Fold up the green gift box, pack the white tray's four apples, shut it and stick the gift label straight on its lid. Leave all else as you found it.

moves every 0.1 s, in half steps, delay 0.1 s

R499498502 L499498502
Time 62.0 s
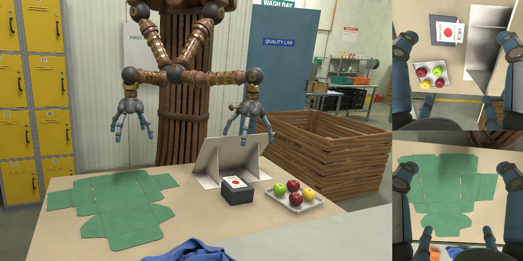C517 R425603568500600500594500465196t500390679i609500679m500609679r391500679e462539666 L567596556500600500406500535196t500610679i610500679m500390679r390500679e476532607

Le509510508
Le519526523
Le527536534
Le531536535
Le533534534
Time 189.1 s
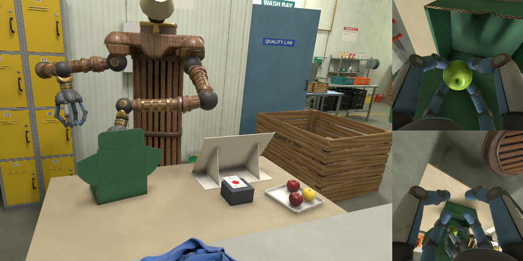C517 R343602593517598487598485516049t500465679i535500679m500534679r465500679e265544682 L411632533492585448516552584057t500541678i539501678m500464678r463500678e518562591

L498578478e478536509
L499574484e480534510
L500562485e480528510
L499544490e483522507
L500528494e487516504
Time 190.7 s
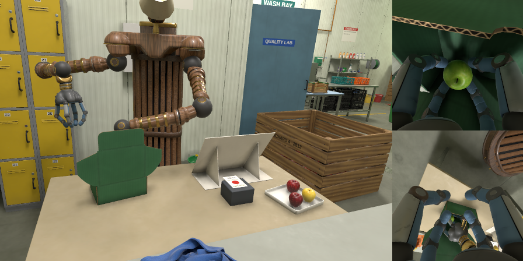C517 R343603593517598488598485516049t500465679i535500679m500534679r465500679e265544682 L410654527492585448516552584061t500543679i541501679m500462679r461500679e513572594

L507396529t500505500i505500500m500493500r493500500e520452484
L508380535t500511501i511500501m500486501r486500501e522446483
L512388534t500515501i516500501m500482501r482500501e521448486
L518404532502500499500t500512500m500484500r485500500e522456491
L536412537504500499500t500506500e532460497
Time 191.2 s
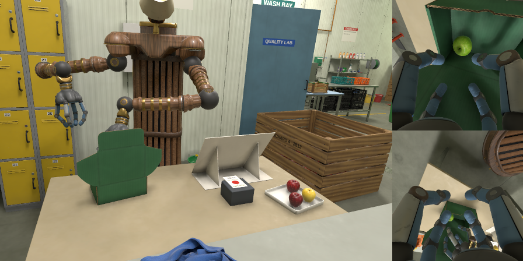C517 R343602593517598488598485516049t500465679i535500679m500534679r465500679e265544682 L412626535492585448516553583089t500556679i553501679m500447679r447500679e520560591

L554416542506500498500i504499500e551458502
L576424546508500498500e572464512
L596434549510502497500e586468523
L608444548512502497500e597468532
L615452543512502497500e600472542
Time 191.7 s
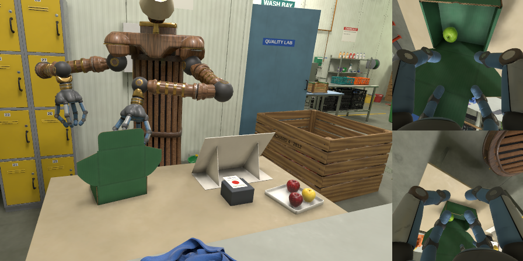C517 R343602593517598488598485516049t500465679i535500679m500534679r465500679e265544682 L432606547492588453518548586100t500559679i559500679m500440679r440500679e538549594

L620458534513502496500e600474550
L625464528515502496500e600476558
L629470521515504496500e594476564
L631472514517504495500e589478568
L632474509518502497500e582480572
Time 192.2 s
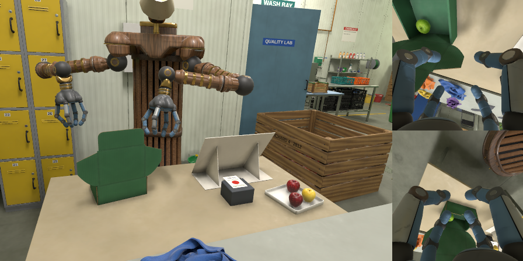C517 R343602593517598487598485516049t500465679i535500679m500534679r465500679e265544682 L465596555494593464522536590100t500559679i559500679m500440679r440500679e566542609

L631478507518502497500e576478574
L632480503517502495500e566478570
L634482500515504496500e555482567
L633486499515504496500e548482563
L630486497515502496500e539480555
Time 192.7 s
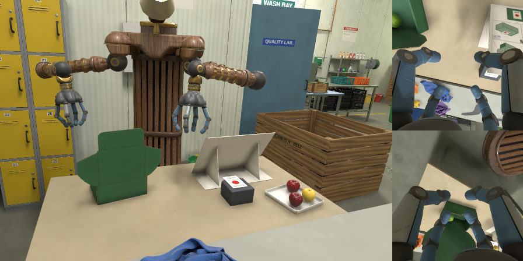C517 R343602593517598487598485516049t500465679i535500679m500534679r465500679e265544682 L501591557495598479527521594100t500559679i559500679m500440679r440500679e587537630

L630490495515502496500e531482547
L630494495513502496500e529488548
L629500493512502497500e523492541
L629504493509502495500e519492538
L629508493507502496500e516492533
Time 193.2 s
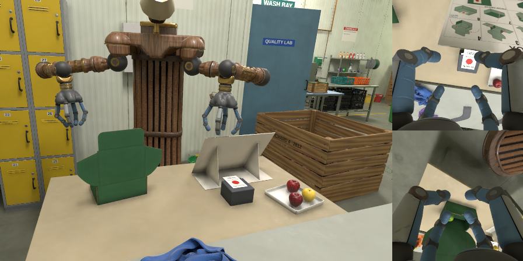C517 R343602593517598487598485516049t500465679i535500679m500534679r465500679e265544682 L538589555497600492530508595100t500559679i559500679m500440679r440500679e596533646

L629514493507500496500e512500528
L627520494505500496500e509504522
L626526496503500497500e508504521
L625532499503500497500e508504519
L623534501e505512517
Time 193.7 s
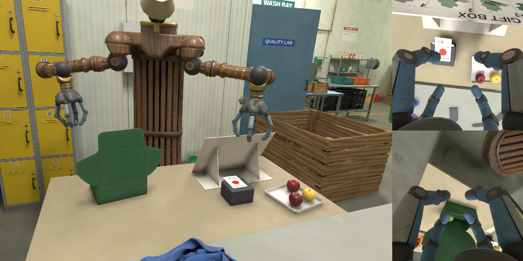C517 R343602593517598487598485516049t500465679i535500679m500534679r465500679e265544682 L574595553498600498531502595100t500559679i559500679m500440679r440500679e600533655

L621536502e503512512
L621544502499500496500e501512504
L618552503e498518494
L613554502501500496500e493520492
L609562501e490524480
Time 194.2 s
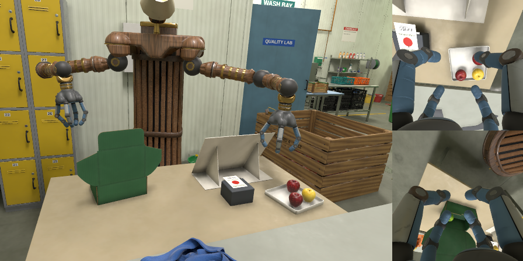C517 R343602593517598487598485516049t500465679i535500679m500534679r465500679e265544682 L608608554498600500532501595100t500559679i559500679m500440679r440500679e601537659

L601572502e487530477
L582582503e484536475
L563586500e481540470
L539590499e479544471
L518586499e480542475
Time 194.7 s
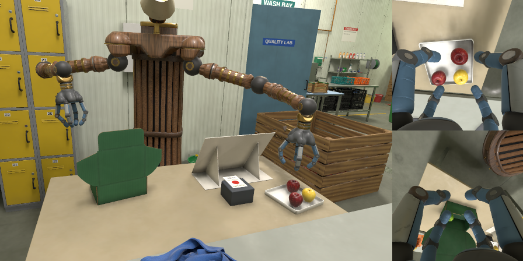C517 R343602593517598487598485516049t500465679i535500679m500534679r465500679e265544682 L632630555499600500532500595100t500559679i559500679m500440679r440500679e598546653

L504554501
hold
hold
hold
hold
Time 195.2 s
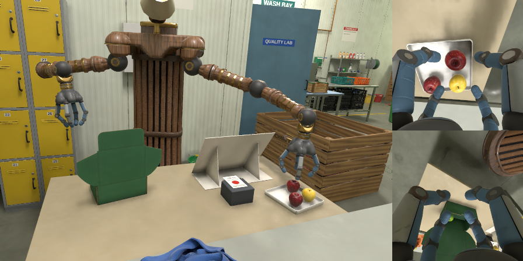C517 R343602593517598487598485516049t500465679i535500679m500534679r465500679e265544682 L634639555500600500532500595100t500559679i559500679m500440679r440500679e596551650

hold
L496498499
L493498498
L494498500
hold
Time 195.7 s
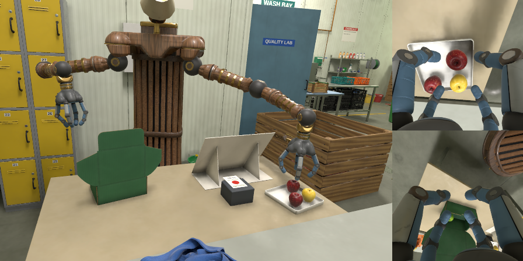C517 R343602593517598488598485516049t500465679i535500679m500534679r465500679e265544682 L633639554500600500531500595100t500559679i559500679m500440679r440500679e595551650

hold
L499502502t500499500i499500500r501500500
L495524504t500494500i495500500m500504500r505500500
L493550506
L495564506t500494500i495500500m500505500r505500500
L497562503t500494500i495500500m500504500r505500500
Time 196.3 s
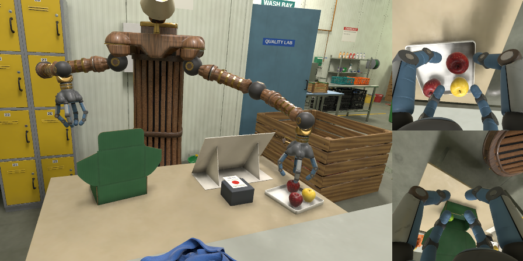C517 R343602593517598487598485516049t500465679i535500679m500534679r465500679e265544682 L632645554500600500532500595093t500555679i556500679m500443679r444500679e594555650

L498550501t500494500i495500500m500504500r505500500
L499536502t500494500i495500500m500504500r505500500
L499518502t500494500i495500500m500504500r505500500
L499502502t500494500i495500500m500504500r505500500e497496490
Lt500494500i495500500m500504500r505500500
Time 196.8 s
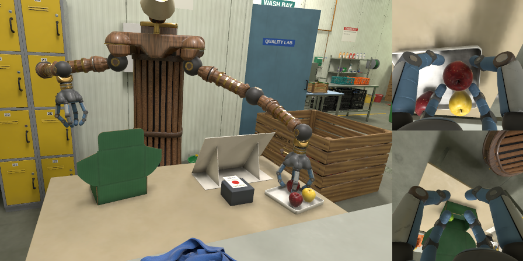C517 R343602593517598488598485516049t500465679i535500679m500534679r465500679e265544682 L632658554500600500532500595078t500546679i549500679m500448678r451500679e591562647

Lt500494500i495500500m500504500r505500500
Lt500494500i495500500m500504501r505500500
Lt500494500i495500500m500504501r505500500
Lt500494500i495500500m500504500r505500500
Lt500499500i495500500m500506500r505500500
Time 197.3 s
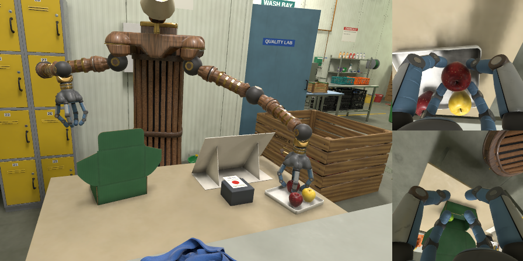C517 R343602593517598488598485516049t500465679i535500679m500534679r465500679e265544682 L632658554500600500531500595064t500537679i542500679m500454679r458500679e591561647

Li499500500m500506500r505500500
Lt500497499i498500499m500502499r501500499
Lt500491496i490500496m500509496r508499496
L499498504t500486494i482500493m500516493r516499493
Lt500484493i478500491m501522491r521500491
Lr520500492
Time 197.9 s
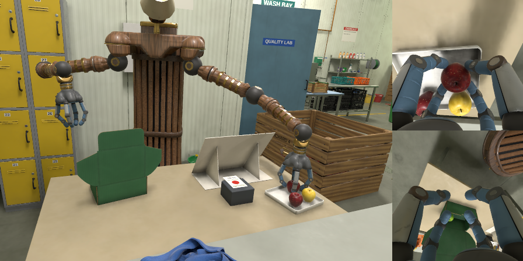C517 R343602593517598488598485516049t500465679i535500679m500534679r465500679e265544682 L632658555500600500531500595057t500533678i539500679m499457679r462500678e591561647

hold
hold
L499484502
L499470502
L499454502
L497442503
